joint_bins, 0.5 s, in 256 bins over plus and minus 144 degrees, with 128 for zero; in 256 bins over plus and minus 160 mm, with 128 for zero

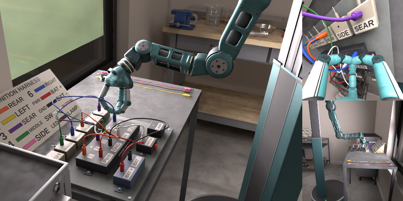R joints 22 9 88 49 -64 147, 507 -19 873, 14 45 -88, -96 -14 -22, 0, tips 0 -10 138, 4 2 137, -9 5 138. Torso joints 760. Base. Camera 494 888 1397, -11 -88 -46, -99 9 6

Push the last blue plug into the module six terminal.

128 128 125 129 130 126 2 128 128 128 128 128 128 128 128 128 128 128 128 128
